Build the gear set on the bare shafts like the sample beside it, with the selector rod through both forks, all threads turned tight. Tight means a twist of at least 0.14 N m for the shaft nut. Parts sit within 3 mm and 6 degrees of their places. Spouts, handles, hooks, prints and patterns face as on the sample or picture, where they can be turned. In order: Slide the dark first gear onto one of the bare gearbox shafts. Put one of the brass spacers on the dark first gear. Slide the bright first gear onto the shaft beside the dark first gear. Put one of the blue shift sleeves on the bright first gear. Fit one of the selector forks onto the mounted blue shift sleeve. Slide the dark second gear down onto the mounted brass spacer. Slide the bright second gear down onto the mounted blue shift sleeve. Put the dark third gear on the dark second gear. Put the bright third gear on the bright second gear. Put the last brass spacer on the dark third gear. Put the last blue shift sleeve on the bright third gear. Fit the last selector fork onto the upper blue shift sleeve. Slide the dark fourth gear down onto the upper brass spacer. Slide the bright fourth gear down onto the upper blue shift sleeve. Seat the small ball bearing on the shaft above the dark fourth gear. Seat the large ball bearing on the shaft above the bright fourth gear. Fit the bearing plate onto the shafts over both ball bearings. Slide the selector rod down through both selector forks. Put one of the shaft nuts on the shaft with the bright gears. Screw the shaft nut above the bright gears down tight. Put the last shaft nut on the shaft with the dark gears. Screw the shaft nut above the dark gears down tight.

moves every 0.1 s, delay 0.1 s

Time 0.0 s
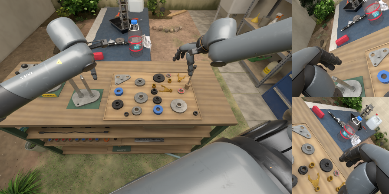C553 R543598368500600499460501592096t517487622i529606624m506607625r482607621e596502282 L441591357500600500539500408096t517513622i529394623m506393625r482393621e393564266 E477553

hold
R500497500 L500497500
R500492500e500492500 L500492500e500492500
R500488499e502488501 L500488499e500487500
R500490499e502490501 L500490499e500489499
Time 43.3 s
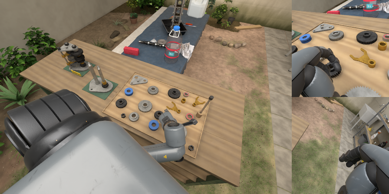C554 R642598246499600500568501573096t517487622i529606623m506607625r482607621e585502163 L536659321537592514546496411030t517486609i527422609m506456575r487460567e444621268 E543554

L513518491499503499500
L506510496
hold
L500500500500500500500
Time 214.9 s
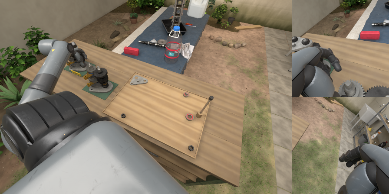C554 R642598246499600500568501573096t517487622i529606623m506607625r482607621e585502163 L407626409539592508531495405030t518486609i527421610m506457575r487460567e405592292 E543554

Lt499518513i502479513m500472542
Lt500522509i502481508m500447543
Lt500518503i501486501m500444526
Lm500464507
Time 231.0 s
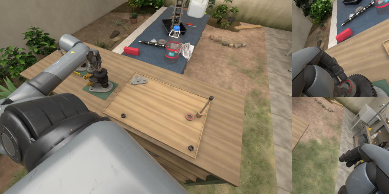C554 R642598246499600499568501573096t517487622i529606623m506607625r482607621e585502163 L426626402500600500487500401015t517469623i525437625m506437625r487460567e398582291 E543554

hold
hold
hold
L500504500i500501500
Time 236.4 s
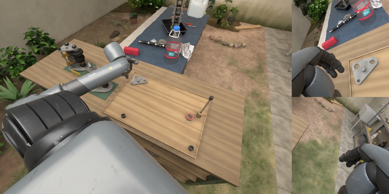C554 R642598246499600499568501573096t517487622i529606623m506607625r482607621e585501163 L479629386500600500491500400056t517489624i527417625m506417625r487460567e408590302 E543554

L547513480
L547514480500500500500
L547515480
L547515479
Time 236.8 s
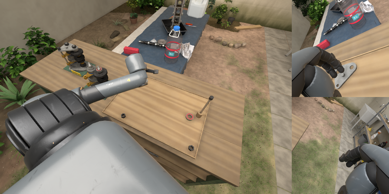C554 R642598246500600499568501573096t517487622i529606623m506607625r482607621e585501163 L500635377500600500492500400056t517489624i527417625m506417625r487460567e419598308 E543554

L546514478
L545514478e532515509
L545515477e533514508
L545515477e535515504
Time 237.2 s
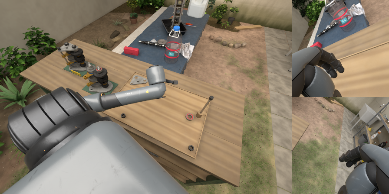C554 R642598246499600499568501573096t517487622i529606623m506607625r482607621e585501163 L521641368500600500492500400056t517489624i527417625m506417625r487460567e434605312 E543554

L545515477e537514501
L545516476e537513500
L543516475e536512498
L543516474e537510496
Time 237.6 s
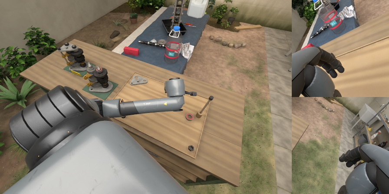C554 R642598246499600499568501573096t517487622i529606623m506607625r482607621e585502163 L541648357500600500492500400056t517489624i527417625m506417625r487460567e450611312 E543554

L542516474e537508495
L541517473e537507493
L539518473e535505491
L536519474e532503490
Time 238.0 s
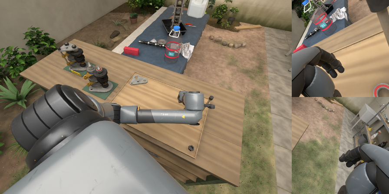C554 R642598246499600499568501573096t517487622i529606623m506607625r482607621e585502163 L557655347500600500492500400056t517489624i527417625m506417625r487460567e463614310 E543554

L525519481
L514516489
L505510495
hold
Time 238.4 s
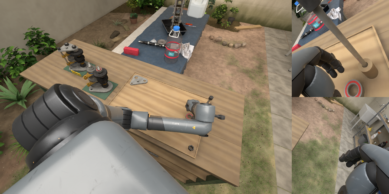C554 R642598246499600500568501573096t517487622i529606623m506607625r482607621e585502163 L567663339500600500492500400056t517489624i527417625m506417625r487460567e473615306 E543554

L499500500
hold
L500501501
L500509502
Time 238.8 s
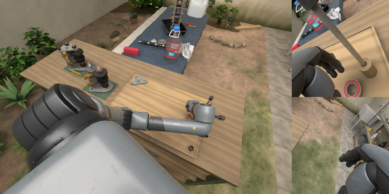C554 R642598246499600500568501573096t517487622i529606623m506607625r482607621e585502163 L567663339500600500492500400056t517489624i527417625m506417625r487460567e474615306 E543554

L500518502
L500520501
L500519500
L500514500
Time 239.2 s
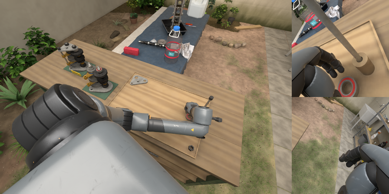C554 R642598246499600500568501573096t517487622i529606623m506607625r482607621e585502163 L567670340500600500492500400056t517489624i527417625m506417625r487460567e474615305 E543554

L500509500
L500504500
hold
hold
Lt500493500i499506500m500506500
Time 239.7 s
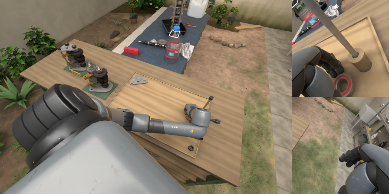C554 R642598246499600500568501573096t517487622i529606623m506607625r482607621e585502163 L567674340500600500492500400056t517489624i527417625m506417624r487460567e475616304 E543554

Lt500487500i499511500m500511500
Lt500487500i499512500m500512500
L499501500t500496500i500504500m500505500
Lt501491498i500503499m500502499r500500498
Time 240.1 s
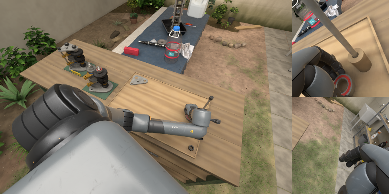C554 R642598246499600500568501573096t517487622i529606623m506607625r482607621e585502163 L567673340500600500492500400042t517483624i526425625m506425625r487460567e475616304 E543554

Lt501481495i499508498m500506497r500500497
Lt502473493i499512497m500510496
Lt502475494r500500497
L500495500t503474494i499515498m500513497r500500497
L500483500r500500497
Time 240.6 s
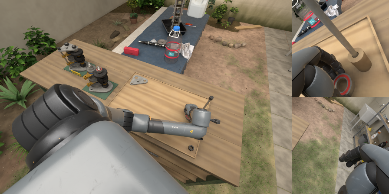C554 R642598246499600500568501573096t517487622i529606623m506607625r482607621e585502163 L567674340500600500492500400039t516481623i526425624m506425624r487460564e475616304 E543554

L495473507i499515497r500500497e494497509
L486470517500499500500
L476472526500498500500r500499497
L468476533500497501500
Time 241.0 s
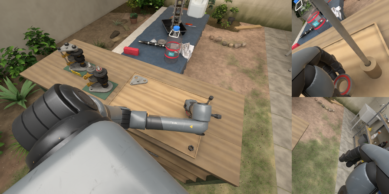C554 R642598246499600500568501573096t517487622i529606623m506607625r482607621e585502163 L562662345501600500493500400039t516481624i526425625m506426624r487460560e469614308 E543554

L464479535500497501500
L461481535500497500500i499514497r500499498e470492512
L459482534500496500500e468491511
L458482532500496500500e469491508
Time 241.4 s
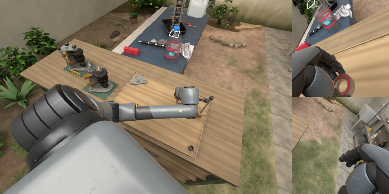C554 R642598246499600500568501573096t517487622i529606623m506607625r482607621e585502163 L549654358500600500497500400039t516481624i526425625m506426624r487459558e459612312 E543554

L458483531500496500500e470491506
L457483530500496500500e470490504
L456483529500497501500e470489502
L455483527500497501500e471488501
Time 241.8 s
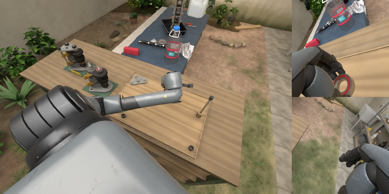C554 R642598246499600500568501573096t517487622i529606623m506607625r482607621e585501163 L530646372501600500503500400039t516481624i526425625m506426624r487458556e445608315 E543554

L455484526500496500500e471487500
L454484525501496500500
L453484524501496501500
L453484523500496501500
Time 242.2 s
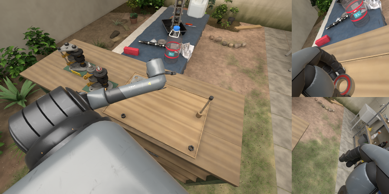C554 R642598246499600500568501573096t517487622i529606623m506607625r482607621e585502163 L507638385500600500509500400039t516481624i526425625m506426624r487458556e429601314 E543554

L453484522500496500500
L452485521500497500500e475485494
L450485520500497501500e476484494
L450485519501496501500e479486492
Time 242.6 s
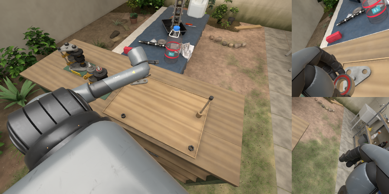C554 R642598246499600500568501573096t517487622i529606623m506607625r482607621e585502163 L488632394500600500513500401039t516481624i526425625m506426624r487458556e421597312 E543554

L450485518500496500500e481488491
L450485517500496500500e483488491
L449486515500496500500
L449487514500496501500
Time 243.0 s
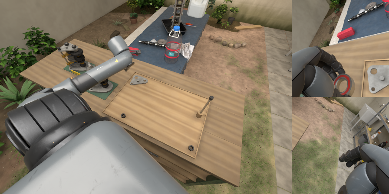C554 R642598246499600500568501573096t517487622i529606623m506607625r482607621e585502163 L466626402500600500519500402039t516481624i526425625m506426624r487458556e413591308 E543554

L447487512501496501500
L448488511501497500500
L448489509500497500500
L446490508500496501500
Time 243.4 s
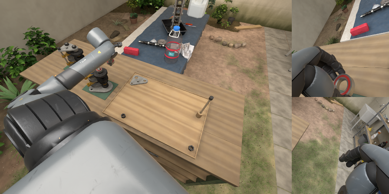C554 R642598246499600500568501573096t517487622i529606623m506607625r482607621e585502163 L443620408500600500524500403039t516481624i526425625m506426624r487458556e407587303 E543554

L446493506500496501500e490491492
L447496504500496500500e491492492
L456500501e493495492
L468505499
